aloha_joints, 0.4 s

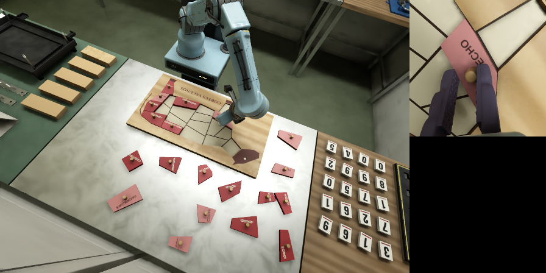R joints -39 49 6 76 -42 98 -42, 473 340 42, -22 -40 -89, -88 48 0, 21. Torso joints 415. Base. Camera 960 373 697, -48 -10 -87, -38 92 10
[-0.685, 0.847, 0.101, 1.333, -0.736, 1.713, -0.741, 0.28, 0.415, 0.000, 0.000, 0.000]

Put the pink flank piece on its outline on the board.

[-0.693, 0.795, 0.094, 1.296, -0.776, 1.830, -0.811, 0.37, 0.415, 0.000, 0.000, 0.000]
